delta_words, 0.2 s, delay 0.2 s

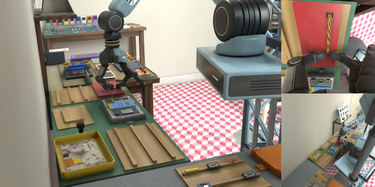R -124 419 1280, 0 100 0, 96 0 30, 9, tips 0 -18 158, 30 121 161, 0 14 160, -30 120 161. Base. Camera 442, -1 33 94, 100 4 0

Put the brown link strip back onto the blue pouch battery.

R up 12 close 9t500504498i500491507m500495498r500488509 B500500500
